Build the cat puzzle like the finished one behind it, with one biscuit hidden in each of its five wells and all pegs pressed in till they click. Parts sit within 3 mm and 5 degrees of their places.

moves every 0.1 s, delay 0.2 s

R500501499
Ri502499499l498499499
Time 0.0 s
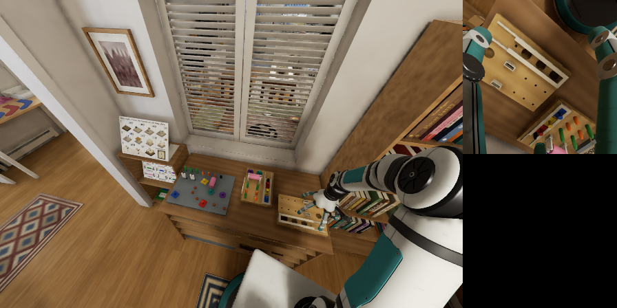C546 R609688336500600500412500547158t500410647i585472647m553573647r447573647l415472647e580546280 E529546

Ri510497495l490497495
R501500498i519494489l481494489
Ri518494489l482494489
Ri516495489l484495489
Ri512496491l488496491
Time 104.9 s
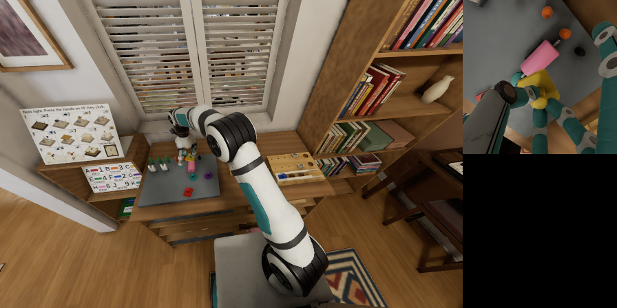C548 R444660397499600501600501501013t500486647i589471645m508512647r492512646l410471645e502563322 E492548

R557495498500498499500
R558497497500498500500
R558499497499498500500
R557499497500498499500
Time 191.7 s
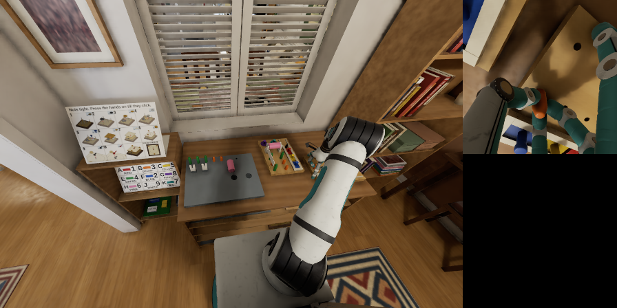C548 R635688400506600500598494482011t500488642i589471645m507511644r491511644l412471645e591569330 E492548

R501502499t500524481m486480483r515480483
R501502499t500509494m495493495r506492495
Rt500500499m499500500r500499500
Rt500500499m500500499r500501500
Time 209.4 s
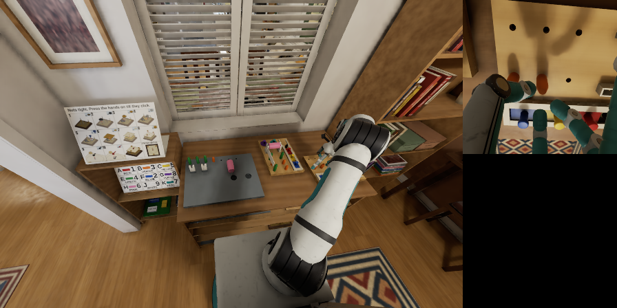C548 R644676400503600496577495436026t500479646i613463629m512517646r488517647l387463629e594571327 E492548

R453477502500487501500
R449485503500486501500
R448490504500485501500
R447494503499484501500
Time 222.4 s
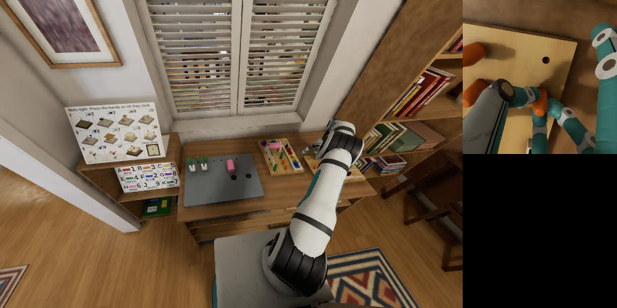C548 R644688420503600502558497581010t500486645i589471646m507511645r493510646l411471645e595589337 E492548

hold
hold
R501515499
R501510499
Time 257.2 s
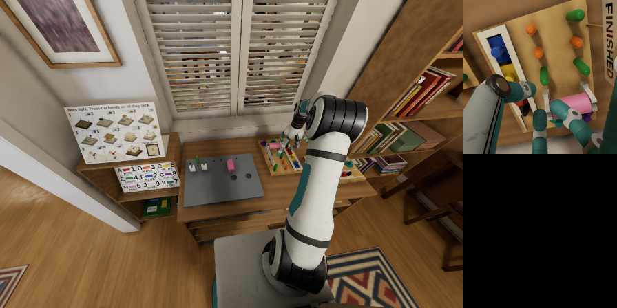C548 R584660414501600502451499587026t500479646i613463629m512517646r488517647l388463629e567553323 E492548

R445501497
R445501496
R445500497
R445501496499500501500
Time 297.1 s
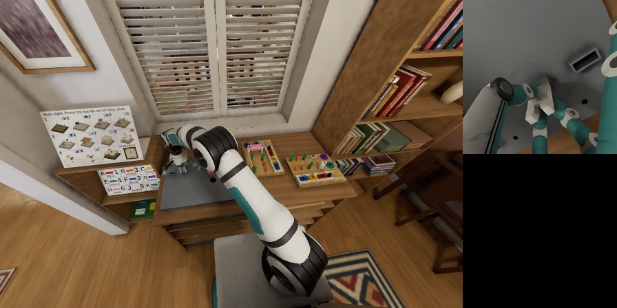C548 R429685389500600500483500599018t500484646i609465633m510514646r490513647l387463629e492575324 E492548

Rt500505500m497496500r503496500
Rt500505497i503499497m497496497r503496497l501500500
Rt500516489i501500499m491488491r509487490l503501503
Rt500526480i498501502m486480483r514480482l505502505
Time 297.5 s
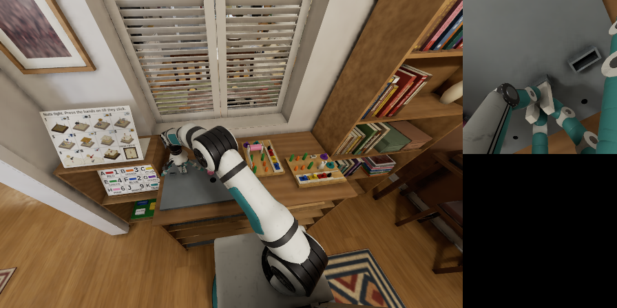C548 R429685389500600500483500599010t500488647i609465633m508511647r493511648l387463629e492575324 E492548

Rt500529477i496501504m485479481r516478480l506502505
Ri495502504l507503506
Ri495502504l506502505
Ri495502504m486479482l506502504
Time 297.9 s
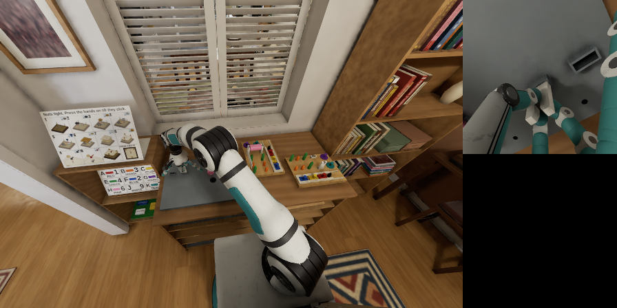C548 R429685389500600500483500599006t500490646i606466635m506510646r494509646l392465634e492575324 E492548

Rl504501503
hold
R501495499r514478481l503501502
R501487499l501500500
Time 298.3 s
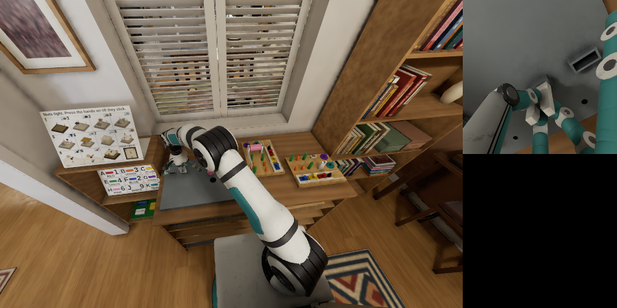C548 R429685389500600500483500599006t500490645i601468640m506510645r494509646l400467640e492575324 E492548

R502477500
R505468500l501501501
R513461501r514477481l505502503
R526459502l504501502
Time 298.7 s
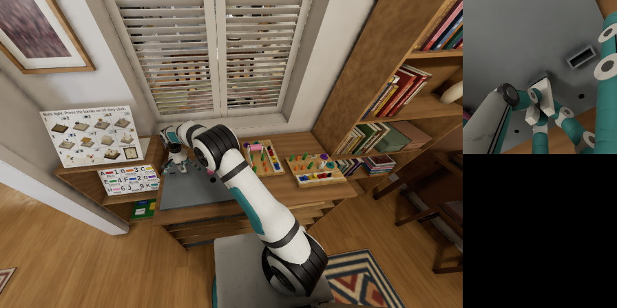C548 R429680389500600500483500599006t500490645i600468640m506510645r494509646l402468641e493573323 E492548

R538462505l501500500
R547470506l501500501
R552479507l503501502
R555485507l502501501
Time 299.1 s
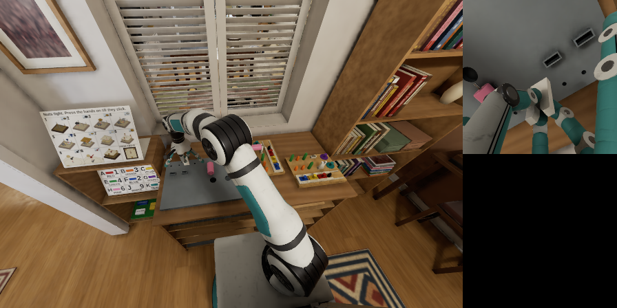C548 R436665390500600500483500599006t500490646i600468640m506510645r494509646l406469643e501561320 E492548

R556489507l499500499
R556491507l499500499
R556494508l501500500
R557496508
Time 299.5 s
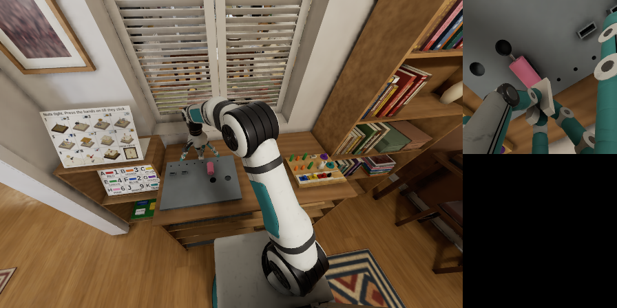C548 R461655394500600500483500599006t500490646i600468640m506510645r494509646l407470644e513552317 E492548

R557498507l503501501
R557499507l503501501
R556500508
R557500508
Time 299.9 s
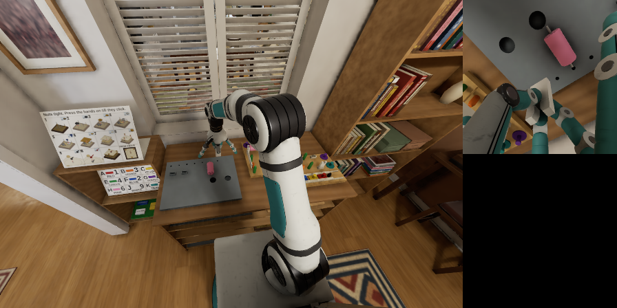C548 R485653398500600500483500599006t500490646i599468640m506510645r494509646l408470644e524547315 E492548

R557500507
R557500507
R557501508
R557501508
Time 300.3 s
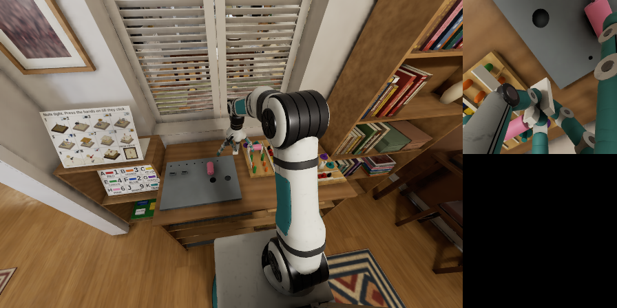C548 R510653402500600500483500599006t500490646i599468640m506510645r494509646l410471645e533545315 E492548

R556501507
R556501507
R557501508
R557500508
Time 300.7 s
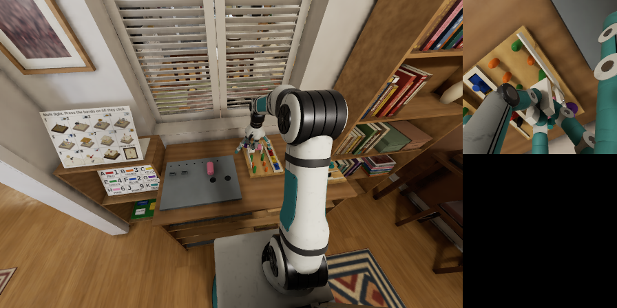C548 R534653406500600500483500599006t500490646i599468640m506510645r494509646l410471645e541545316 E492548

R557500507
R556501507
R556501507m487478482r513476480
R556501508
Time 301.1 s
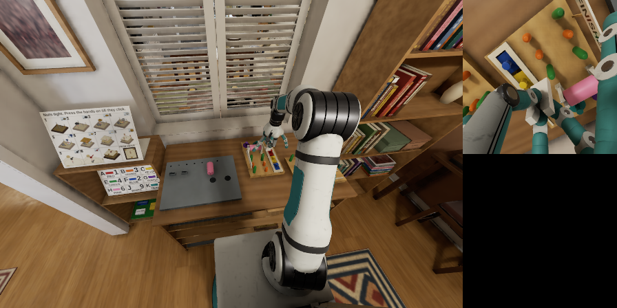C548 R558653410499600500483500599006t500490646i599468640m506510645r494509646l410471645e549547319 E492548

R556501508
R556502507
R556503507
R556504507
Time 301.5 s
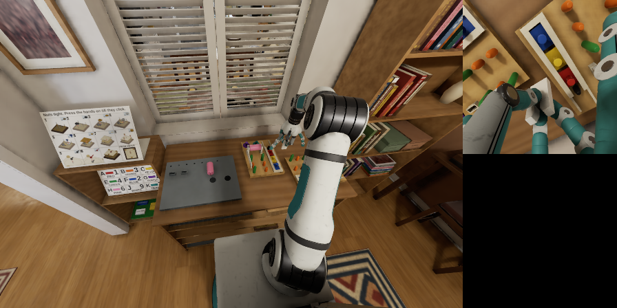C548 R582654414499600500483500599006t500490646i599468640m506509645r494509646l410471645e558552324 E492548

R556506507
R555509507
R554514507
R552518507
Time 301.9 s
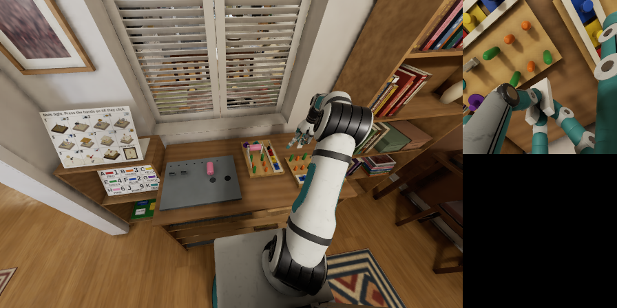C548 R606655418499600500483500599006t500490646i599468640m506509645r494509646l410471645e569560329 E492548

R547525507
R540534506
R529536503
R514530501
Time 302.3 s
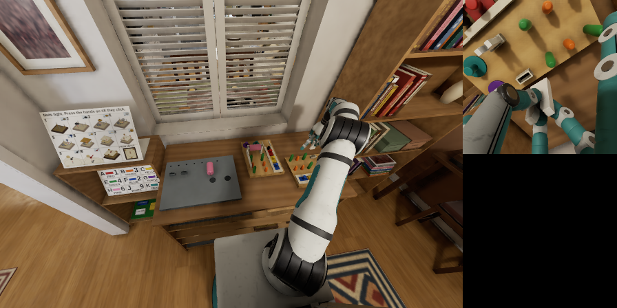C548 R628663422499600500483500599006t500490646i599468640m506509645r494509646l410471645e581575336 E492548

R503518500
R499508499
hold
hold
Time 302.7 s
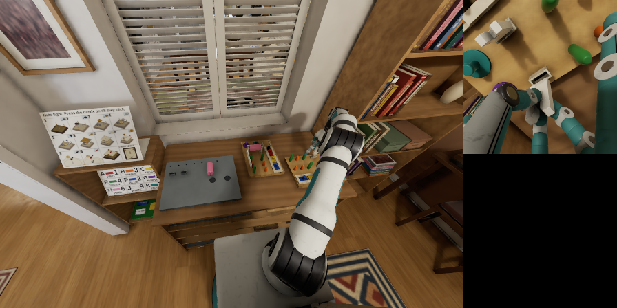C548 R636675423500600500483500599006t500490646i599468640m506509645r494509646l410471645e586586339 E492548

hold
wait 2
R497499499
hold
hold
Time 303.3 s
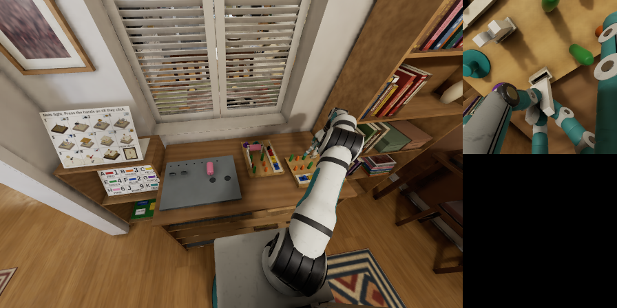C548 R636676423500600500483500599006t500490646i599468640m506509645r494509646l410471645e586586339 E492548

R499500498
hold
hold
R499505499500499499500
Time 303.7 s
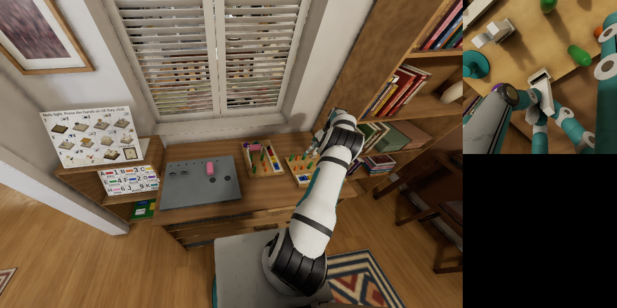C548 R636676423500600500483500599006t500490646i599468640m506509645r494509646l410471645e586585339 E492548

R500510498500498499500
R500511498
R500509499
R499507499m488478482r512476480
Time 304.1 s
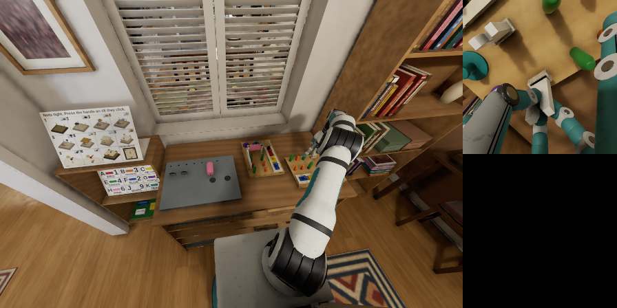C548 R636678422501600500482500598006t500490646i599468640m506509645r494509646l410471645e586586339 E492548

R499506499
R499504498
hold
hold
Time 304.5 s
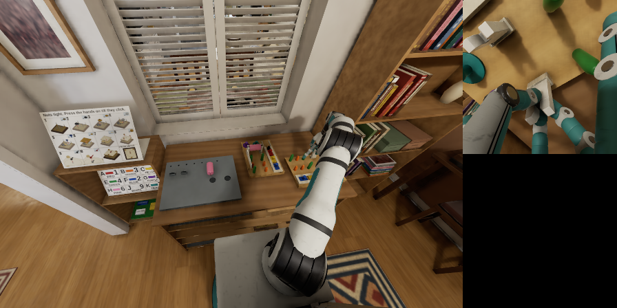C548 R636681422501600500482500598006t500490646i599468640m506509645r494509646l410471645e586587339 E492548

R499505499
R499510499t500522485m491483488r510481487
R499508499t500508495m497494496r503493496
Rt500499500m500501500r499500500
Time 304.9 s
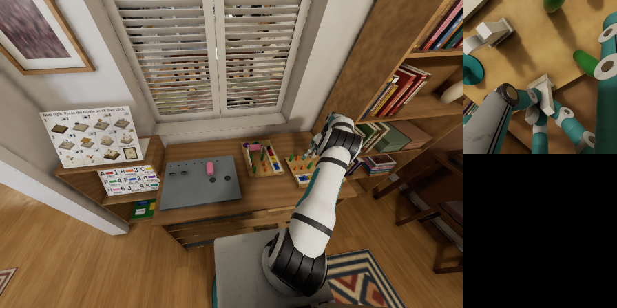C548 R636683422501600500482500598006t500490646i599468640m506509645r494509646l410471645e586587340 E492548

hold
Rm501500500r500500499
Rt500500499m501500499r500500499
Rt500498499m502502499r499502499
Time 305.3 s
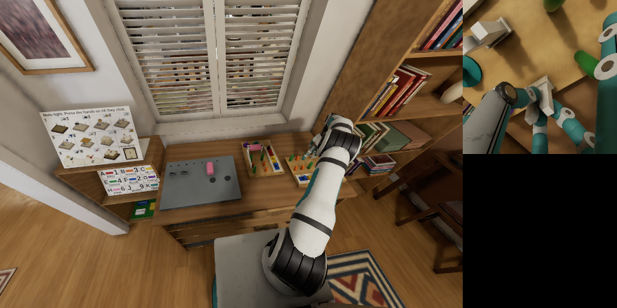C548 R636684423501600500482500598010t500487646i599468640m507511646r493510646l410471645e586588340 E492548

Rt500496499m503503499r497503499
Rt500496500m503503500r497503500
Ri503499498m501502501l495498497
Ri506498495m501501501l488496493
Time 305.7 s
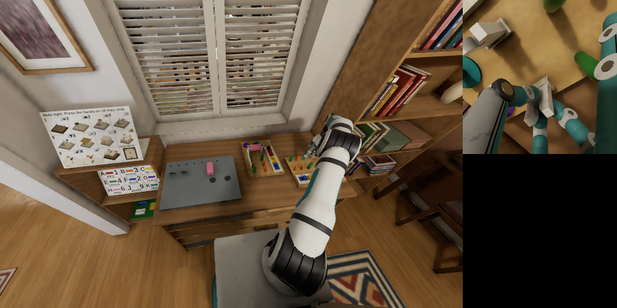C548 R636684422501600500482500598015t500485645i599468640m509513645r491513645l410471645e586588340 E492548

Rt500499501i505498496r499501501l487496492
Rt500499501i509497492m501500501l485495490
Ri510497492l488496491
Rl491497493
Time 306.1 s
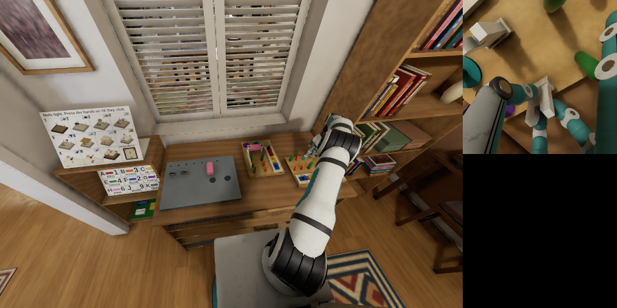C548 R636684422501600500482500598020t500482646i602467639m510515646r489514646l399467638e586588340 E492548

R500499499i507498494
R500492499
R499484499i503499497l499500499
R499476499
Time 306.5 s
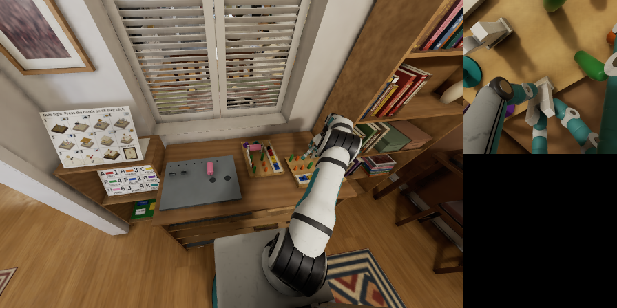C548 R636684422501600500482500598021t500482647i611464631m511515647r489515646l388464630e586588340 E492548

R497472498
R486468497500503500500i502499498
R472467495500507500500t500498500m501502500r499502500
R459473493500511500500t500495500i502499498m503504500r497504500
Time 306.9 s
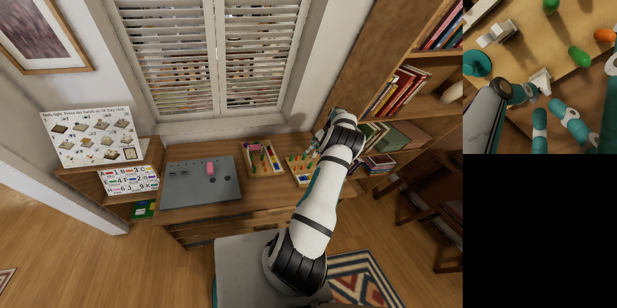C548 R635673422501600500482500598021t500482647i611464631m511515647r489515646l388464629e585584338 E492548

R451483492500513500500t500491500i500500499m505507500r495507500
R446491491500514500500t500490500m506509500r494509500
R445495491500515500500t500489500m507509500r493509500
R445498491500515501500t500491500m506508500r494508500
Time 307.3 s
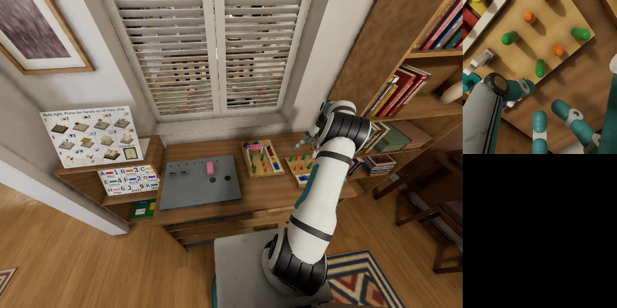C548 R620663420501600500496500600030t500477647i613464629m513518646r487518646l388464629e576569334 E492548

R446500491500515501500i500500501
R446500491500515501500
R445500491500514501500i500500501
R445500491500514501500
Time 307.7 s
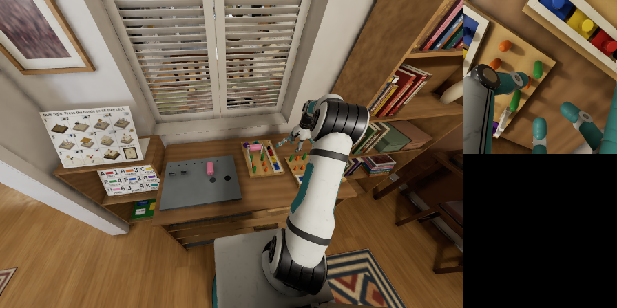C548 R597662416501600500519500598053t500465647i613464629m520528646r480528646l388464629e565558329 E492548

R445500491500515500500
R446500491500515500500i501499499
R446500491500515501500
R446500491500515501500
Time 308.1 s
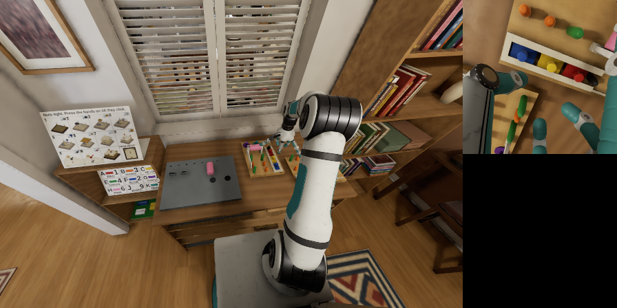C548 R570662412501600500543499591056t500464647i611464631m521529647r479529646l388464629e555551324 E492548

R446500491500515501500i501500499
R446500491500514501500
R446500491500514501500
R446500491500515501500
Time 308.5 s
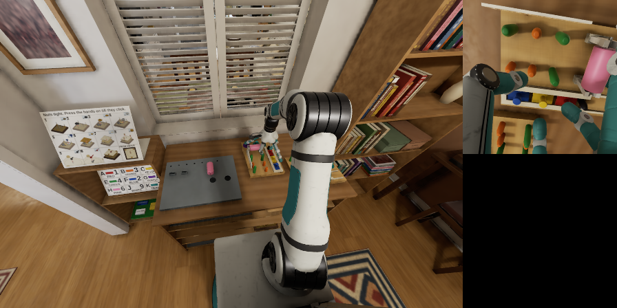C548 R550662408501600500559499580056t500464647i613463629m521529647r479529646l388464629e546548321 E492548

R447500492500515500500
R447500492500515500500
R446500491500515501500
R446501491500515501500
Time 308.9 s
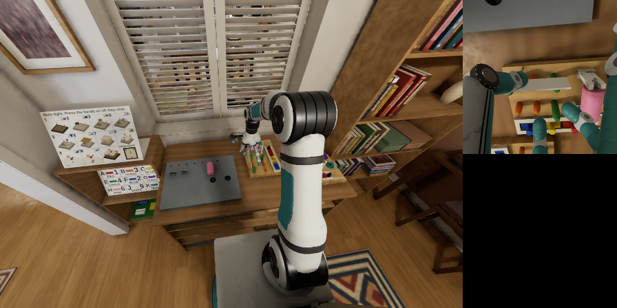C548 R523661404501600500577499563056t500464647i611464631m521529647r479529646l388464629e537546319 E492548

R447502491500515501500
R447504491500514501500
R448506491500514501500
R448510492500515501500
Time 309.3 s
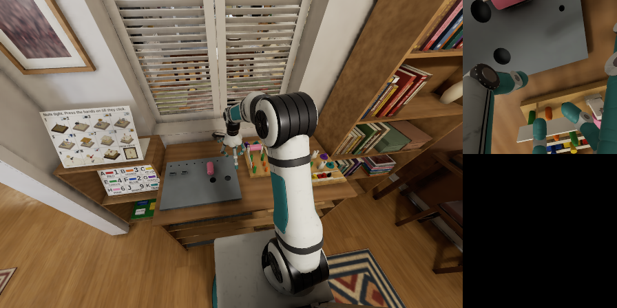C548 R500662400501600500590499544056t500464647i611464631m521529647r479529646l388464629e529547318 E492548

R450515492500514501500
R455524492500512501500
R462531493501511501500
R477529496501507500500
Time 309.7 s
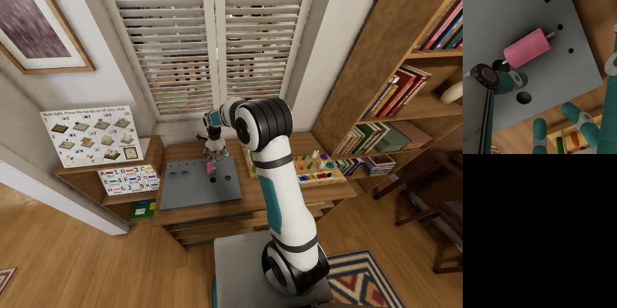C548 R477667397501600499597500525056t500464647i611464631m521529647r479529646l388464629e519551320 E492548

R491523498
R499512499
R502504499500500501500
hold
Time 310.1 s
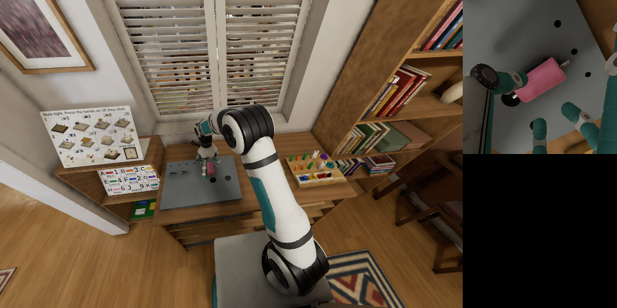C548 R469678395501600500599499517056t500464647i611464631m521529647r479529646l388464629e512558323 E492548

hold
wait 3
R503501500
hold
hold
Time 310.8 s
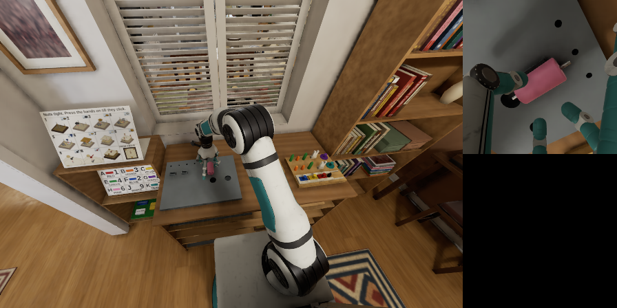C548 R469678395500600500599500517056t500464647i611464631m521529647r479529646l388464629e512558324 E492548

hold
R500506499
R500513499
R501522499
